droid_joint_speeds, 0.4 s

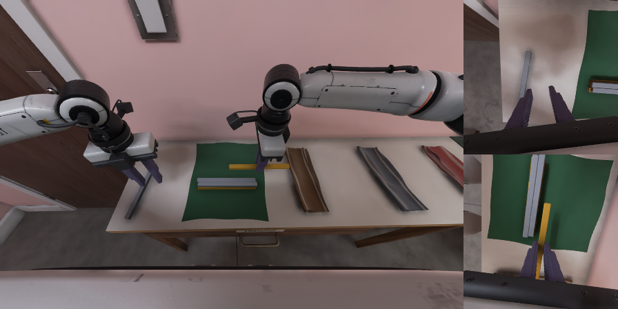R joints 92 30 -94 109 89 -86 -11, 416 -88 870, 4 0 -100, 100 1 4, 13. L joints 85 61 -87 124 -93 90 -104, 369 243 862, 0 0 -100, 22 -98 0, 38. Torso joints 310. Base. Head 0 52. Camera 145 0 1272, 61 0 -79, 0 -100 0

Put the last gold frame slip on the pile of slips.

[-0.05, -0.48, -0.03, -0.23, 0.01, 0.02, 0.26, 0.92, -0.09, 0.22, -0.04, -0.01, -0.08, -0.11, -0.70, 0.70, 0.002, 0.000, 0.000, 0.000, 0.00, 0.00]
